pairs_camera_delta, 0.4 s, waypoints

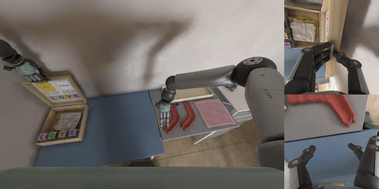R 138 140 781, -6 64 77, 11 77 -63, 90, tips 0 -54 145, 23 99 132, 0 53 146, -23 103 129. L -615 -103 663, -4 40 92, -14 -91 39, 5, tips 0 12 144, 23 -11 146, 0 -11 146, -23 -12 146. Base. Head 0 52. Camera 1652, 0 -61 -79

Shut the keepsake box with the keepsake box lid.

R: position x=+0 y=+0 z=+1 rotation rx=-0.6 ry=-0.1 rz=+0.0 grip=+1 thumb thumb_x=+0 thumb_y=+0 thumb_z=+0 index index_x=+0 index_y=+4 index_z=-4 middle middle_x=+0 middle_y=+0 middle_z=+0 ring ring_x=+0 ring_y=+0 ring_z=+0 | L: position x=+2 y=+9 z=-7 grip=-2 thumb thumb_x=+0 thumb_y=+0 thumb_z=-1 index index_x=+0 index_y=+0 index_z=+0 middle middle_x=+0 middle_y=+0 middle_z=+0 ring ring_x=+0 ring_y=+0 ring_z=+0 | base forward=+0 left=+0 turn_left=+0.0 | head pan=+0.0 tilt=+0.1
